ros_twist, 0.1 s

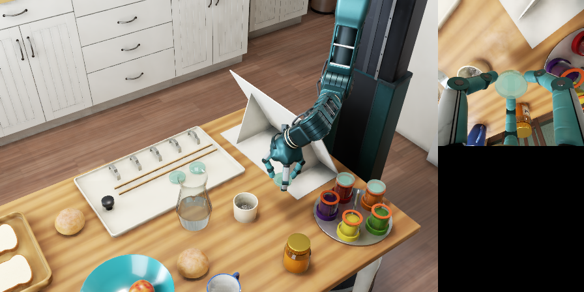R 367 40 135, 0 -1 -100, -23 97 -1, 51, tips 0 -34 152, 29 17 152, -30 17 152. Base. Camera 1231 662 1155, -53 -55 -65, -72 69 0

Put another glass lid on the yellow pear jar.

twist: {linear: {x: -0.042, y: 0.164, z: -0.017}, angular: {x: -0.05, y: 0.02, z: 0.71}}
gripper: {position: 0.036}
thumb: {thumb_x: 0.000, thumb_y: 0.017, thumb_z: -0.003}
index: {index_x: -0.030, index_y: -0.020, index_z: -0.010}
middle: {middle_x: 0.019, middle_y: -0.019, middle_z: -0.010}
cmd_vel: {linear: {x: 0.000, y: 0.000}, angular: {z: 0.00}}
